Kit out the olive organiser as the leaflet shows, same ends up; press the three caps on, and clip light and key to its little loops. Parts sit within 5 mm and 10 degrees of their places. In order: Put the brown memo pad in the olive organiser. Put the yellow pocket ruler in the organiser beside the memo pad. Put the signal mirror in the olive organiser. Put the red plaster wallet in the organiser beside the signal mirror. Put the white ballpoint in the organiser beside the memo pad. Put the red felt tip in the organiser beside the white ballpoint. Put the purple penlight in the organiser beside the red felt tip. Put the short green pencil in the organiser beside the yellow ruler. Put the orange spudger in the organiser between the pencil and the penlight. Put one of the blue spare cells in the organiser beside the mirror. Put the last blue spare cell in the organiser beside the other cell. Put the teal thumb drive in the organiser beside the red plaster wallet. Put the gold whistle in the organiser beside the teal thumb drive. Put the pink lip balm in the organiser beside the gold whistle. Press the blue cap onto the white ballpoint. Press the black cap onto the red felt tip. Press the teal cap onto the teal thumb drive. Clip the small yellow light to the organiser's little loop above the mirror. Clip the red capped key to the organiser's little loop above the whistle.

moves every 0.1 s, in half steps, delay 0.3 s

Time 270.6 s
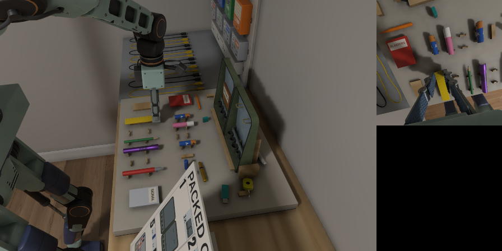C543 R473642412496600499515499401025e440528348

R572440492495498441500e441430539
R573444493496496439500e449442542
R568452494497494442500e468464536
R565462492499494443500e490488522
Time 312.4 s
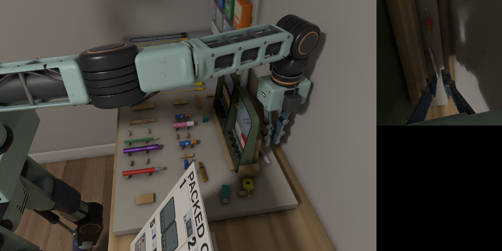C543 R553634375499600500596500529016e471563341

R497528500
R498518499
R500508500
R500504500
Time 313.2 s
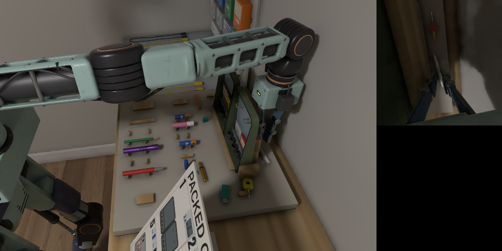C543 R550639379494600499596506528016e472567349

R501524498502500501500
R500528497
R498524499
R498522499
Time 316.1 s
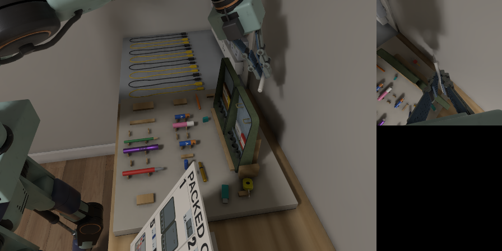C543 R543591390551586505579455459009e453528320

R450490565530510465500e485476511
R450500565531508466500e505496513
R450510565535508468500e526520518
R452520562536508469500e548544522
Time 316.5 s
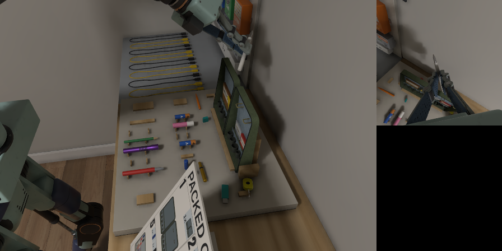C543 R532585405575565512558444441009e444516320

R457528555538506470500
R458540549541506473500
R463552542543506477500
R471562531544506479500
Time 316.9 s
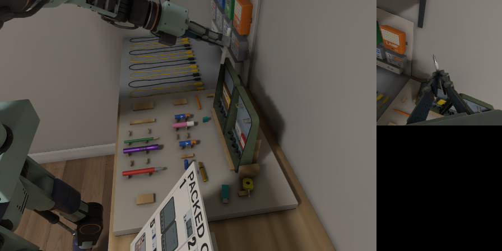C543 R521588418589541521542450424009e449520324

R477572518544508482500
R487582505545510485500
R496588495544512489500
R504590483540514491500
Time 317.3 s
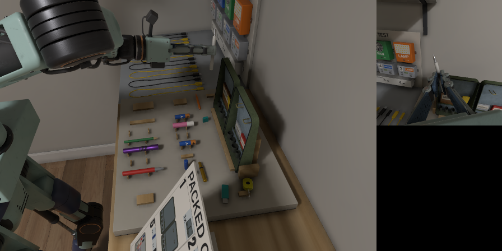C543 R513602427595515526529474408009e467547336

R510582478532514493500
R513560478522512493500
R513536485513510495500
R509518491508506496500
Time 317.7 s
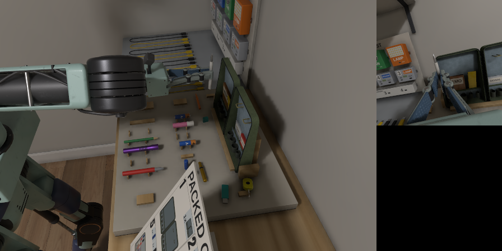C543 R513621424598501519519501402009e472573342

R505508496
R504500498
hold
hold
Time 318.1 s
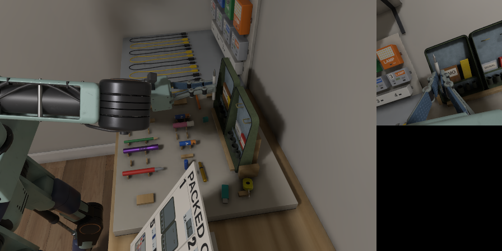C543 R515626422599496514515508401009e472581343

hold
hold
R509502501500500497500
R518504503
R521506505500498497500
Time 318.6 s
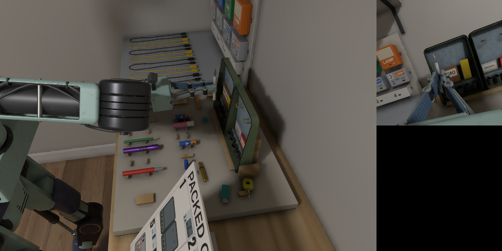C543 R515626421599497514515508401009e472580343

R519506504
R512506501501500498500
R504506501
R499506502
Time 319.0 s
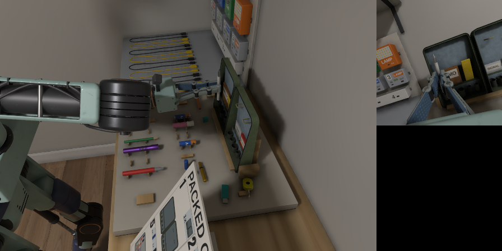C543 R519627422599494515515507401009e472581343

R497506500
R500508500
R500510500
R502512501500500503500
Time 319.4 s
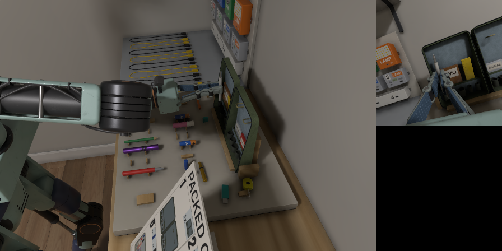C543 R520628422599494515515508401009e472582344

R502512501499500504500
hold
R500502500499500502500
hold
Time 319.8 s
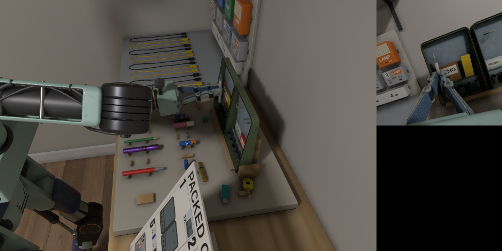C543 R520631422599495515515508401009e472583344

hold
R500504500500500503500
R500508500498500506500
R500506500499500504500
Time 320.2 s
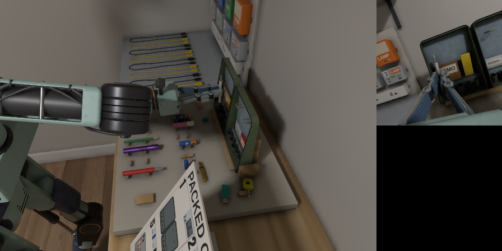C543 R520631423599496515515507401009e472583344

R500502500500500503506
R501502498
hold
R501500498
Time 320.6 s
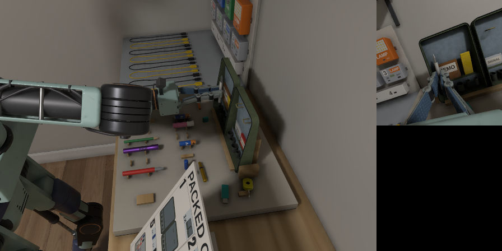C543 R520632423599499515515508401009e472583343

hold
hold
R481500496
R465500490499500502500
R468500483498500513500
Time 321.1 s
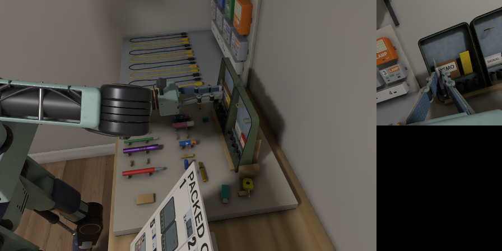C543 R520633422599500515515508401015e472583343

R483500469499498526500
R494502449498498538500
R497504427498498545500
R496508409496502551500
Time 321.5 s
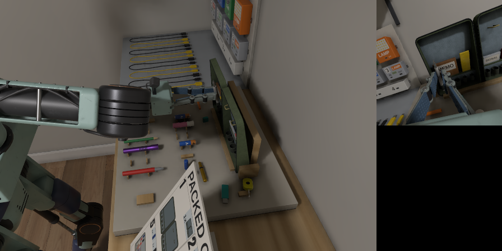C543 R515632421599506516515508402016e472582341

R483506420496498554506e452418391
R465508434493496556500e445406408
R455508432490496556508
R446508428488496555500
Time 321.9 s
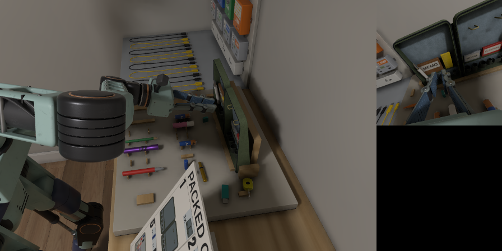C543 R513633406590540519516511402015e467569319

R438506428488496555500
R432504426487498554500e429412462
R430502422485498553500e435428471
R430502422484498550500e444448475
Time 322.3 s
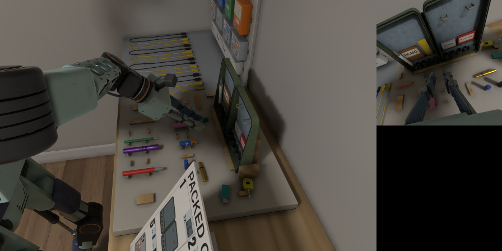C543 R500635388561577516515509401023e449543299

R432502423487500547500e453468477
R437504426487500542500e466488479
R444506434486500537500e479500481
R460508450490500528500
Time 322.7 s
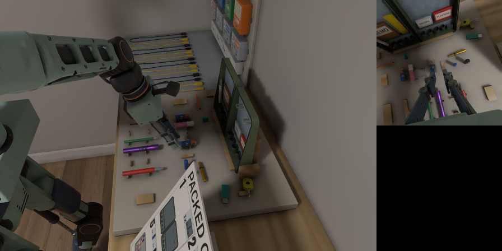C543 R486636374533594509513504401023e439533294

R477510470494500515500
R490510483494500508500
R496508495
hold
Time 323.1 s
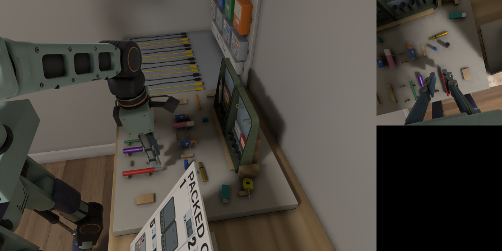C543 R476637361510599502512501401023e432532289

R501500498
hold
hold
R498514499
R500528497502498501500
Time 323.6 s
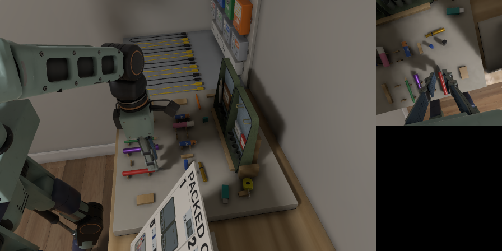C543 R475638360508600500513499401023e433532289

R501532498
R501528498500498500500
R499516502
R499506502
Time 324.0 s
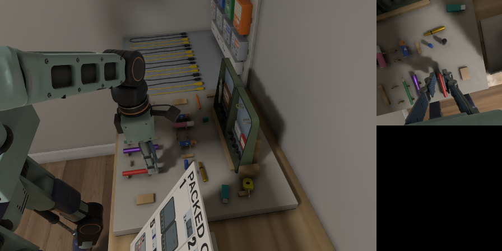C543 R475643360507600501513500401023e435534289

hold
hold
R500500500500500500484
hold
hold
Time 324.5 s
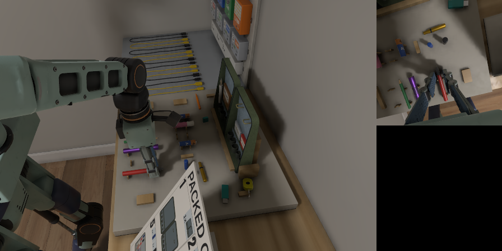C543 R475645360507600501514500401023e436535289

hold
hold
hold
R502480501e492494497
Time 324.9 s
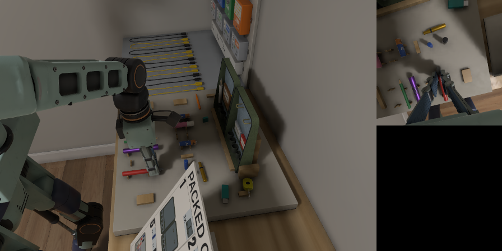C543 R475645360507600501514500401012e436535289

R507462505500500497500e487484501
R527454524499498484500e495474514
R551456546500494473500
R567458561500492466500
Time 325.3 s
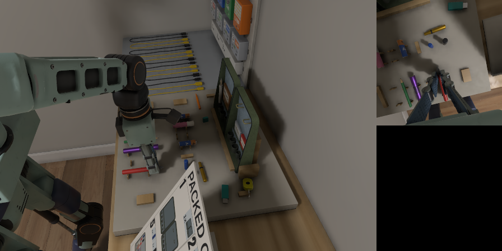C543 R475642360508600501514500401011e435535289

R572462568499492463500e529476549
R573464573501494460500e535484551
R570468574503494453500e535490551
R564474572505492447500e538504546
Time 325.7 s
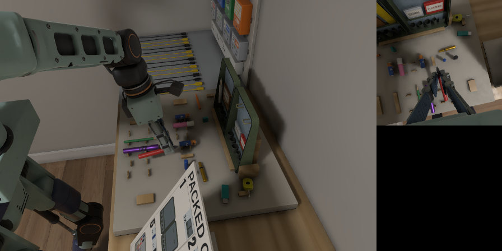C543 R487633370528596501518496402011e436529295

R560476571509492442500e546524542
R554480569512494440500e557546540
R548482570514494439500e567566547
R541484570515494440500e570582557
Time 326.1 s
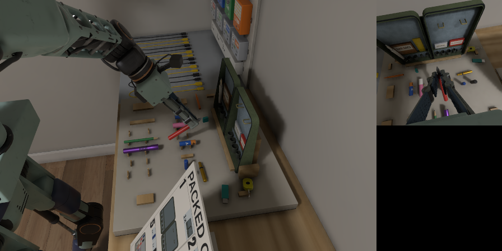C543 R502626386559580505520491403011e445527306

R536486567516496443500e566588566
R527488563519498442500e562598575
R521490561520500443500e554604587
R510492551520504448500
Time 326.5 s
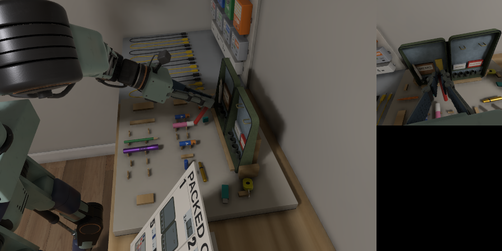C543 R513622403590541516521492402011e462544321

R502494538519508455500
R500496522514508466500
R501500508508504479500
R503500502504502488500
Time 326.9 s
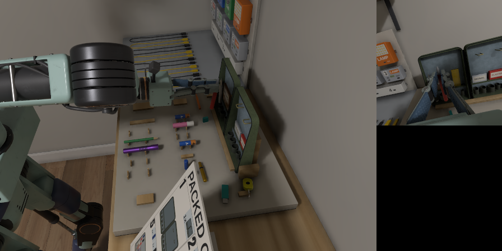C543 R516619415599502516516500401011e471564338

hold
hold
R500500500500500500500
hold
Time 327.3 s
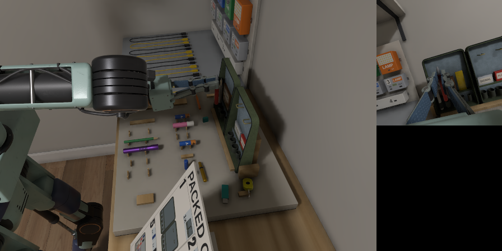C543 R516619416599490514514502401011e472570344

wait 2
R509504501
R518508503498500499500
R520510502
R519510501498500499500
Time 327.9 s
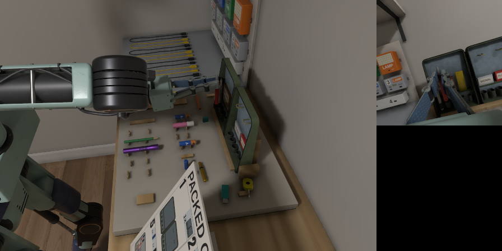C543 R516619416599490514514502401011e472570344

R512508501
R504506501
R500506500
R498506499
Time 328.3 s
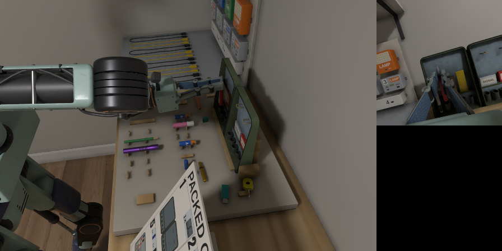C543 R521621416598489514514501401011e472571344

R497506500
R500508500
R502512501
R502512501500500503500
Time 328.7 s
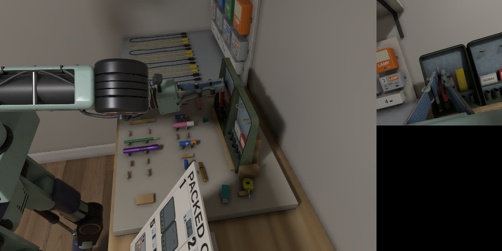C543 R521623416599489514514501401011e472572344

R500508500
hold
hold
hold
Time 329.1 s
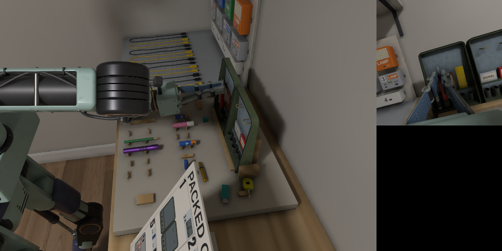C543 R521625417599490514514501401011e472574345

hold
hold
R500508500
R500518500499500502500
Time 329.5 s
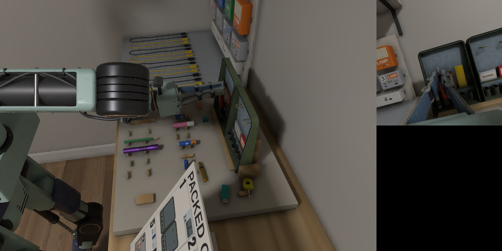C543 R521625417599491514514501401011e472574345

R502524501
R502522501499500502500
R500514500
R500504500500500503510
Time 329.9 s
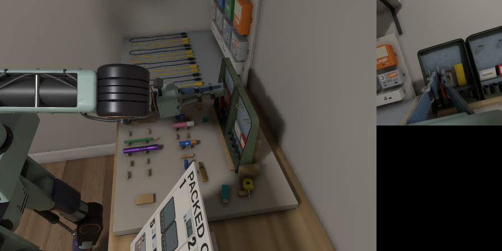C543 R521627417599491514514501401011e472575345

R501502498500500503505
R500502497
hold
hold
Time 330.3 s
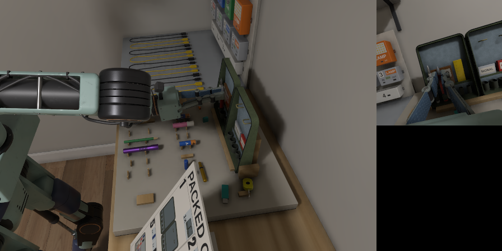C543 R521630417599492514514501401014e472577345

hold
hold
hold
hold
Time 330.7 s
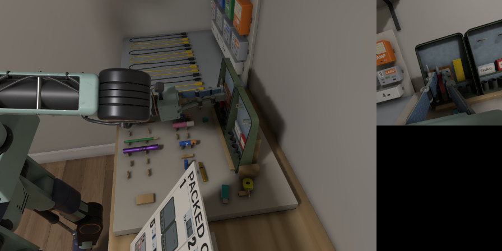C543 R521630416599492514514501401016e472577345

hold
hold
R484500499
R467502494499500502500
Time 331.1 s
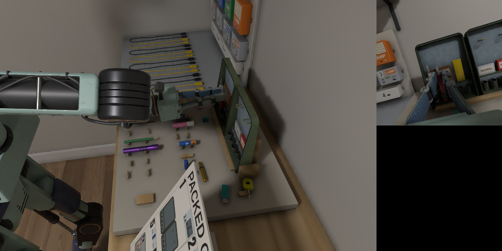C543 R521630416599492514514501401016e472577345

R468506487496498517500
R478508480494496533500
R485506470492494546500e487428428
R485508465490494552504e479410415
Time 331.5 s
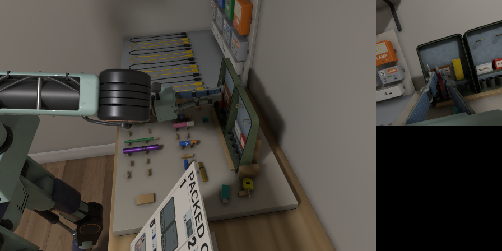C543 R516631416599495514514500401016e472576343

R480510462489494554500e469408415
R476510461489494554507
R468508458488496555500
R461508455488498555509
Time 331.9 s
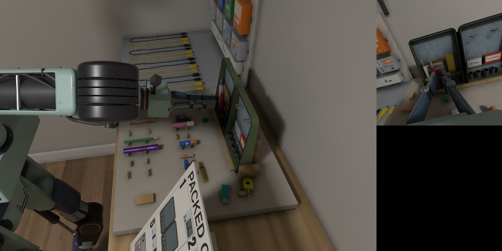C543 R513632410595525517517500402016e470564331

R452508457488498555500
R446508455488500555505
R439508455488504555500
R434506454488506555500e458448483
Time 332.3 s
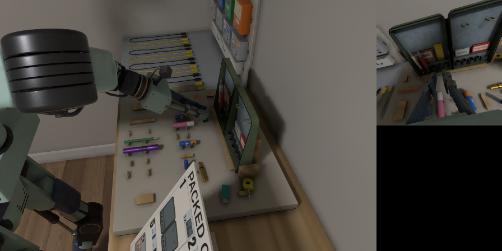C543 R506634401577562516521499402023e460544316

R429506455490506556500e469472478
R424508454490506556500e480492476
R429508458492506550500e493510478
R439508465492506543500e503520482
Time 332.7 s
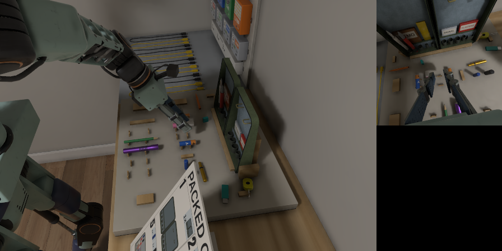C543 R493635391546588508519499402028e449529310

R458508476494506533500
R475508487495504521500
R489506492498502510500
R495506497
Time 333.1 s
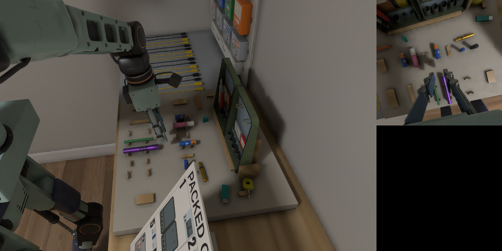C543 R477637382509600501515500401028e446530305

R500504497499500502500
hold
R500500500
hold
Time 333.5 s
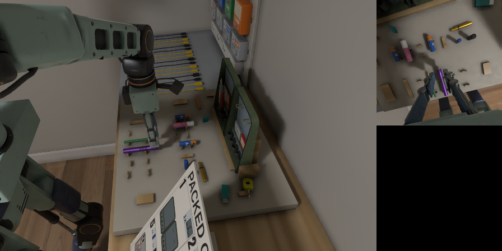C543 R474638380502600500514500401028e447532305

R500502500
R500512500
R502524501499500502500
R502530501
R502526501
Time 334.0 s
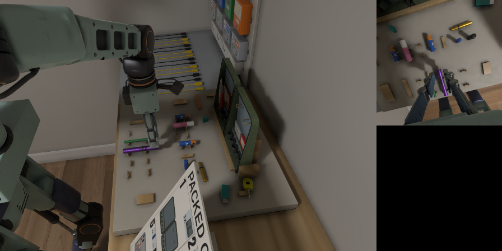C543 R474638380502600500514499401028e447532305

R500514497
R498504499
hold
hold
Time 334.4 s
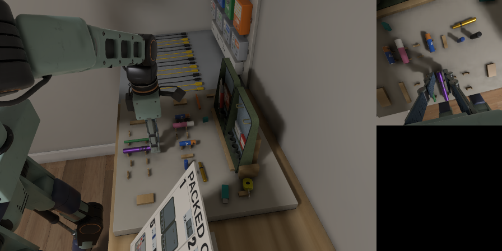C543 R475644380501600499514499401028e450534306

R500500500500498500482
hold
hold
hold
hold
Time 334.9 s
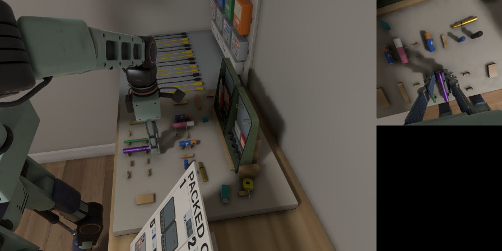C543 R474644380501600499515499401028e450535306

hold
hold
hold
hold
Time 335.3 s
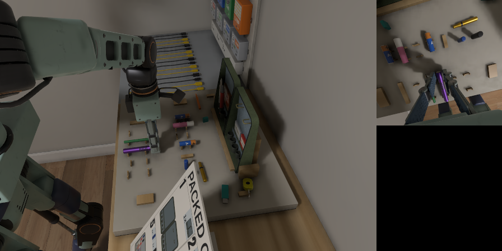C543 R474644380501600499515499401018e450535306

hold
R500482500e495496497
R505464503500502497500e490486498
R522454513498502486500
R542452527495504472500
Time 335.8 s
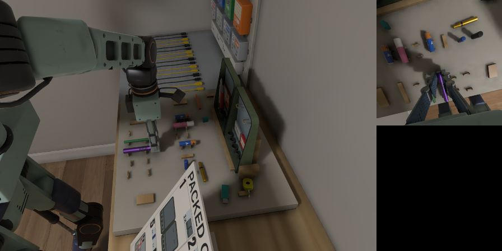C543 R474644380501600499515499401015e450535306

R554456538495504458500
R557460540498502447500e488446552
R556460539502498445500e489458546
R555462541505498445500e497468547
